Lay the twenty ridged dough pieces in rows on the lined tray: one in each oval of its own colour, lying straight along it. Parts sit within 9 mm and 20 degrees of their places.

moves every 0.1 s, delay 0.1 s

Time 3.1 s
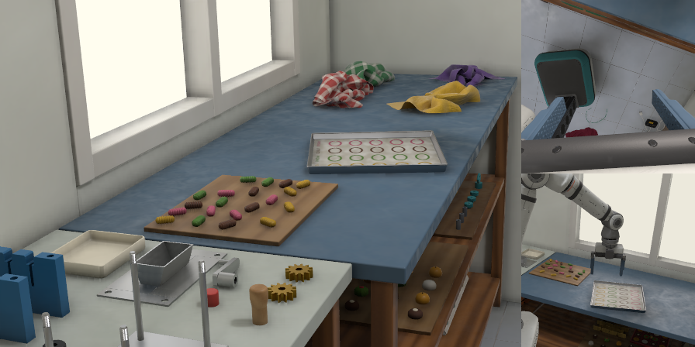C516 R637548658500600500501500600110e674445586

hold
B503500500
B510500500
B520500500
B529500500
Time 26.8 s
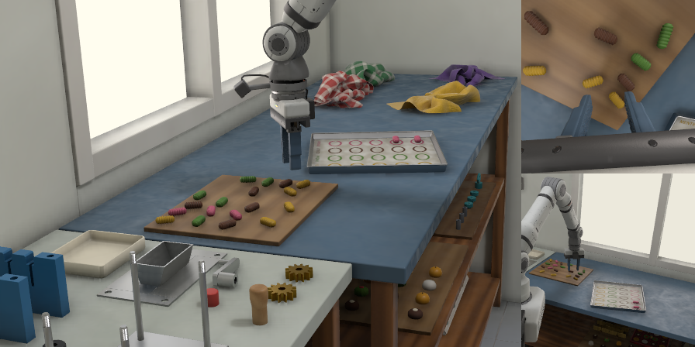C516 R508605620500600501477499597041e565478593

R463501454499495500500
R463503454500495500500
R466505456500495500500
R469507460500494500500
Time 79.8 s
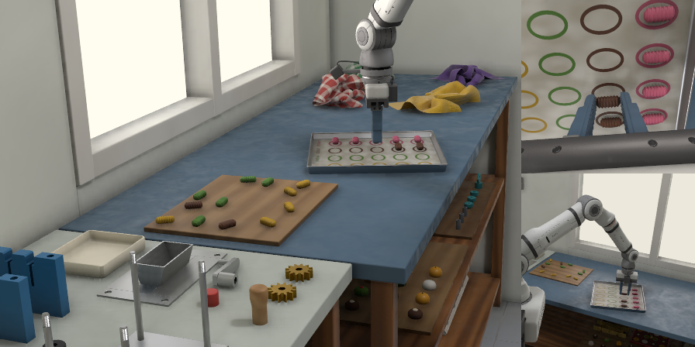C516 R560613694500600500511500599031e592490635

R500511500
R500512500
R500508500
R500505500
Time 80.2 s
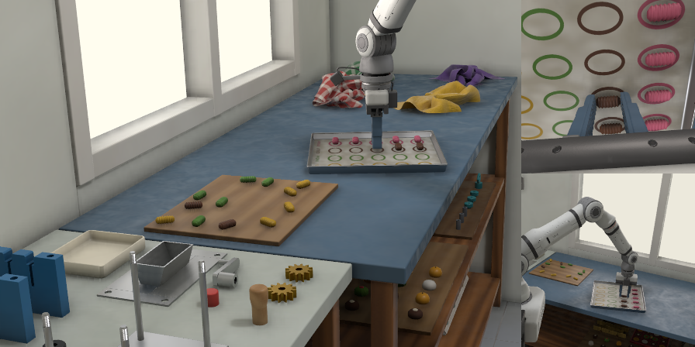C516 R560617694500600500511500599031e592492636

R500502500500500500510
hold
hold
hold
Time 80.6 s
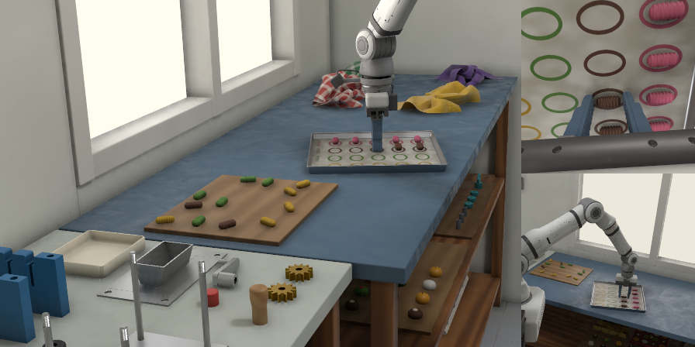C516 R560618694500600500511500599041e591493637

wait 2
R500488500
R498477499
R490471492501505500500
R480475482500510500500
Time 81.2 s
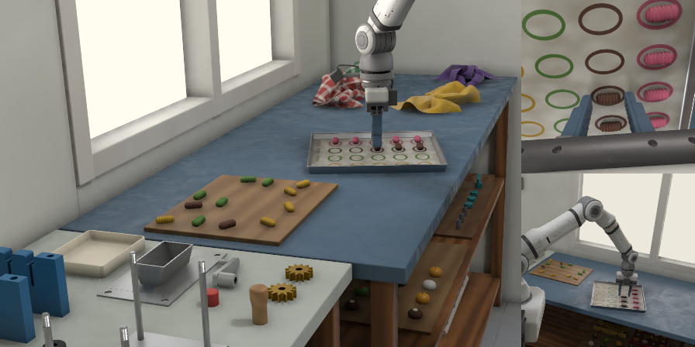C516 R560613694500600500511500599041e592490635

R468481471500514500500
R460486464500516500500
R455492460500517500500
R454497460500518500500
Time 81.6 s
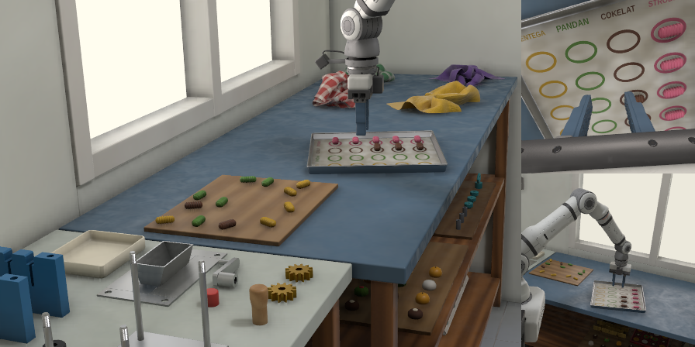C516 R549605683500600500528500596041e588484627

R454500460500518500500
R454500459499518500500
R454499459499518501500
R455500459500518501500
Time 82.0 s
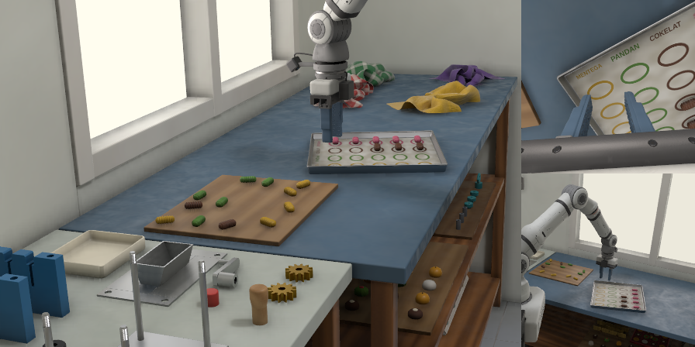C516 R533604669500600501548499588041e578482618

R455500460500517500500
R454500459500517500500
R454500460500518500500
R454500459500518500500
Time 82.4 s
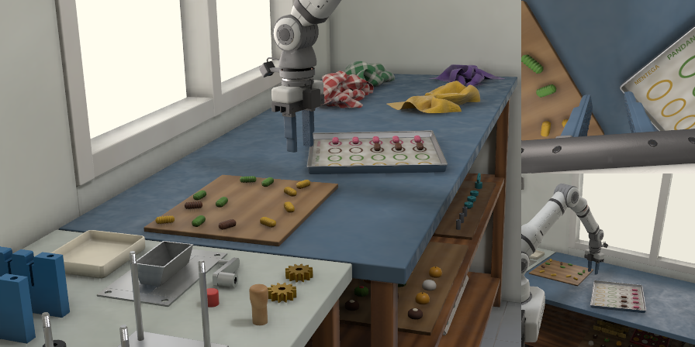C516 R513604649500600500570499571041e568484608

R454500460500518501500
R454500460500518501500
R455500460499518500500
R454500460499517500500
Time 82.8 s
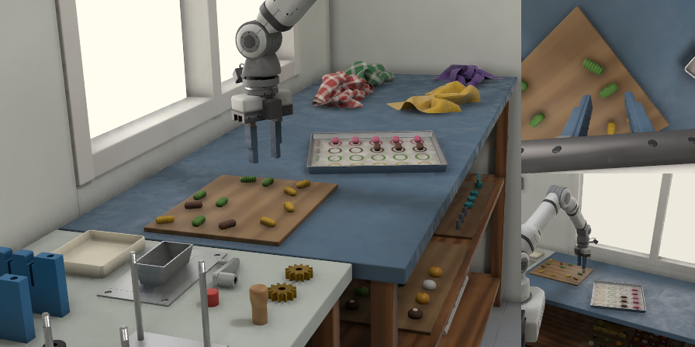C516 R495604633500600501586499551041e559488599

R454502459500517501500
R455503459500518501500
R457505461500518501500
R461507466500517500500
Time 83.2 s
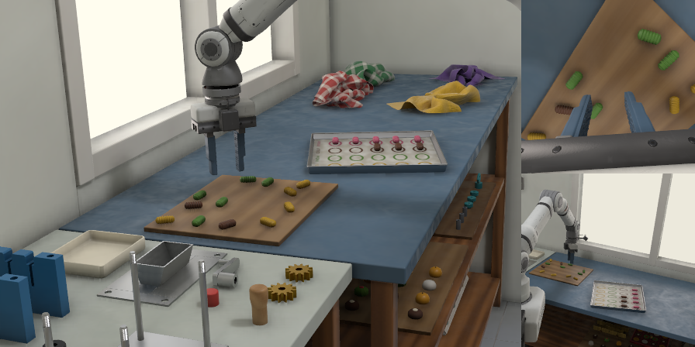C516 R477605615500600500596500529041e550497589

R470508474500515500500
R480507482500512501500
R490504491500507501500
hold
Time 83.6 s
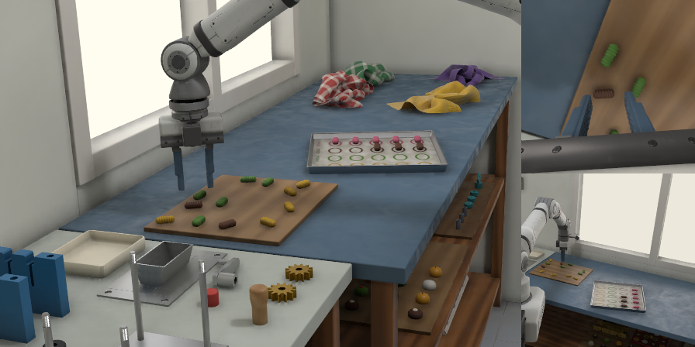C516 R464608604500600500600500508041e544507583

hold
hold
hold
hold
R500508501
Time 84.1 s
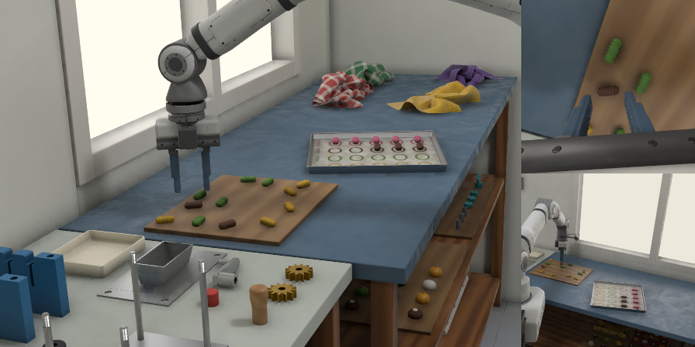C516 R463608603500600500600500506041e544508583

R500515501
R500519500
R500515500
R501510500
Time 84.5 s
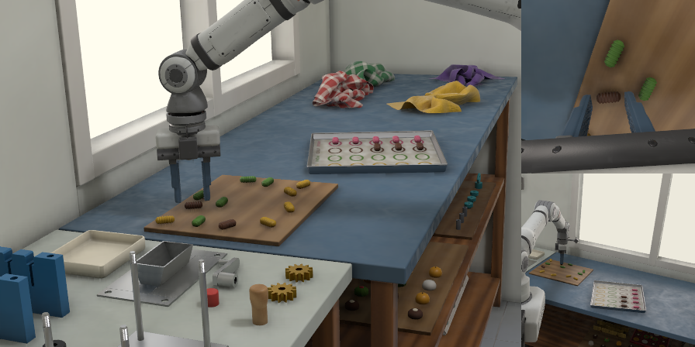C516 R463614603500600500600500506041e543511583

R500506500
R500504500
hold
hold
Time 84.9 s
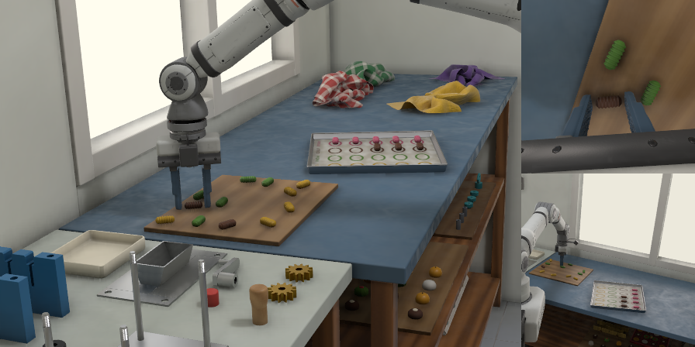C516 R463616603500600500600500506041e542513583

R500499500500500500497
hold
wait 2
R501499500500500500497
hold
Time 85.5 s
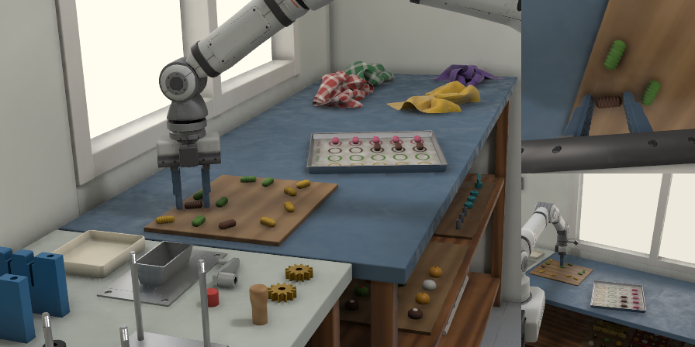C516 R463616603500600500600500506038e542513583

R500499500500500500497
R500500500
hold
hold
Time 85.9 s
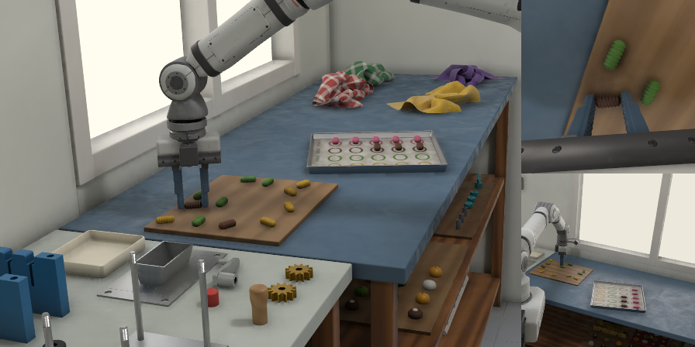C516 R463616603500600500600500506033e542513583

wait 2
R500490500
R502480502500499500500
R509474509500495500500
R518477518500490500500
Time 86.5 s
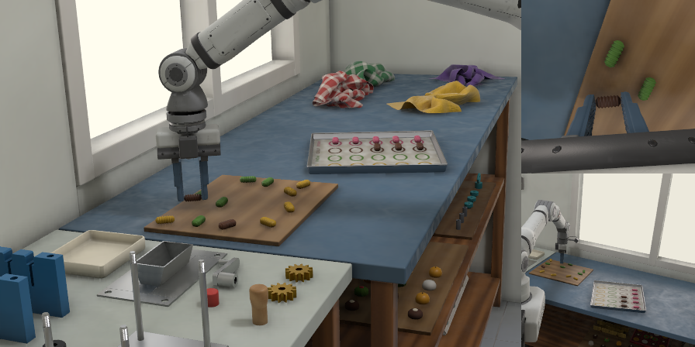C516 R463613603500600500600500507032e543510583

R528482529499486500500
R536487536499484500500
R540493541500483500500
R541497541500482500500
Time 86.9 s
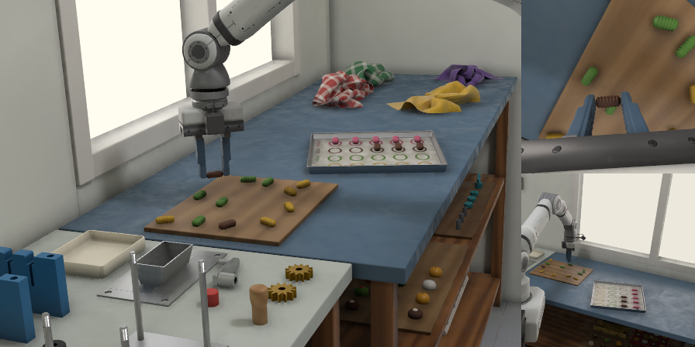C516 R475605616500600500596500527032e549499589

R541499541500482500500
R541499541500482500500
R541500542501482500500
R540500541501482499500
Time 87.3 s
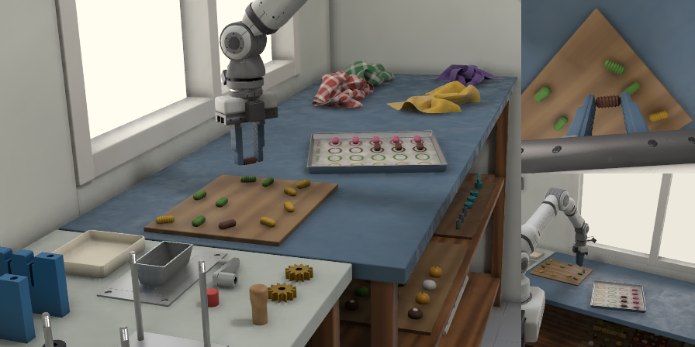C516 R491604633499600500587501550032e557491598

R540500541500483499500
R541499541500483500500
R541500541500482500500
R540499542500482500500
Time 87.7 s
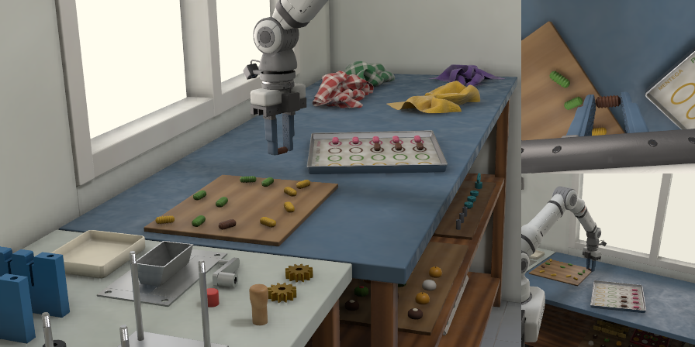C516 R507605650499600500572501569032e565488608

R540500541500482499500
R541500541500482500500
R541500541501482500500
R541500541501483500500
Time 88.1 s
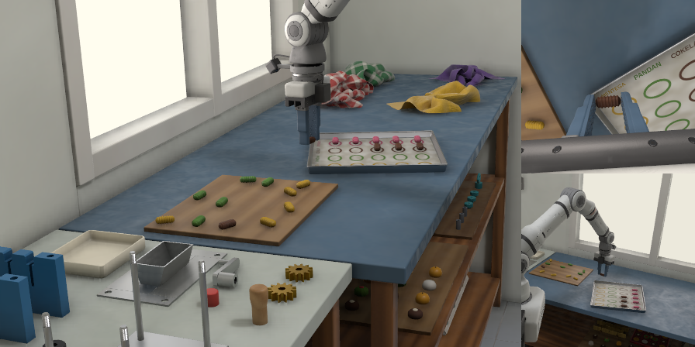C516 R523605667499600499552501585032e573487617

R540503541500483500500
R540506541500482500500
R539510540500482500500
R535514535501483499500
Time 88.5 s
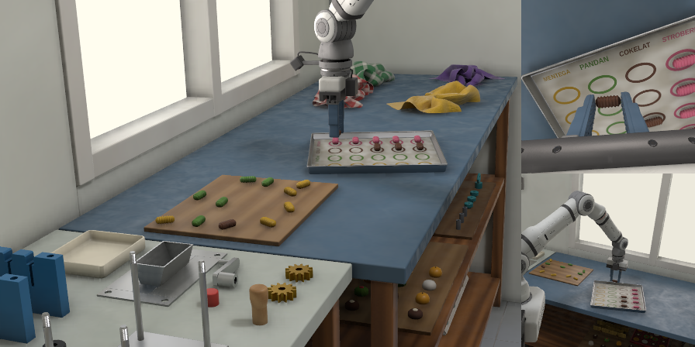C516 R539606685499600500530501595032e581488627

R527516527501485499500
R518515518500488500500
R509510509500493500500
hold
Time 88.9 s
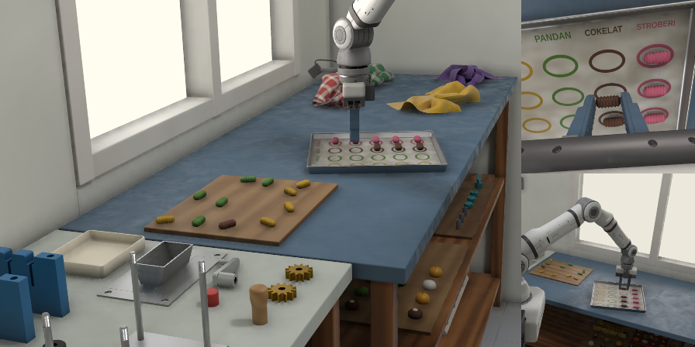C516 R548612695500600499511501599032e586494634

hold
hold
hold
R500505500
R500511500
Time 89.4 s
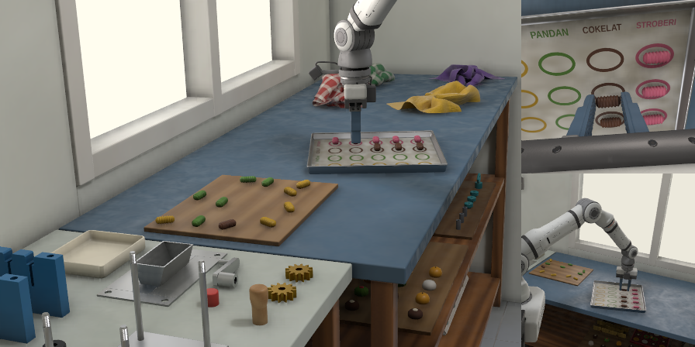C516 R548613695500600500510500599032e587495635

R500513500
R500509500
R500505500
R500503500500500500509
